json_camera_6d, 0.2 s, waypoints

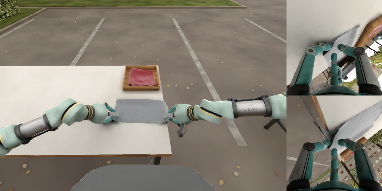R 131 101 671, -43 20 88, -51 -86 -6, 22, tips 0 -19 147, 17 10 147, -16 10 147. L -149 94 677, 45 16 88, -40 -84 36, 22, tips 0 19 147, 16 -10 147, -17 -9 146. Base. Head 0 45. Camera 1398, 0 -71 -71
{"right": {"position": [0.131, 0.101, 0.671], "rotation": [-0.740, 0.477, -0.474, -0.514, -0.856, -0.060], "gripper": 0.022, "thumb": [0.000, -0.019, 0.147], "index": [0.017, 0.010, 0.147], "middle": [-0.016, 0.010, 0.147]}, "left": {"position": [-0.149, 0.094, 0.677], "rotation": [-0.794, 0.517, 0.319, -0.403, -0.842, 0.360], "gripper": 0.022, "thumb": [0.000, 0.019, 0.147], "index": [0.016, -0.010, 0.147], "middle": [-0.017, -0.009, 0.146]}, "base": [0.000, 0.000, 0.000], "head": [0.002, 0.784]}

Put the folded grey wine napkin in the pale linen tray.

{"right": {"position": [0.137, 0.106, 0.666], "rotation": [-0.740, 0.477, -0.474, -0.514, -0.856, -0.059], "gripper": 0.022, "thumb": [0.000, -0.019, 0.147], "index": [0.017, 0.010, 0.147], "middle": [-0.017, 0.009, 0.147]}, "left": {"position": [-0.154, 0.098, 0.672], "rotation": [-0.794, 0.517, 0.319, -0.403, -0.841, 0.360], "gripper": 0.022, "thumb": [0.000, 0.019, 0.147], "index": [0.016, -0.010, 0.147], "middle": [-0.016, -0.010, 0.147]}, "base": [0.000, 0.000, 0.000], "head": [0.003, 0.784]}
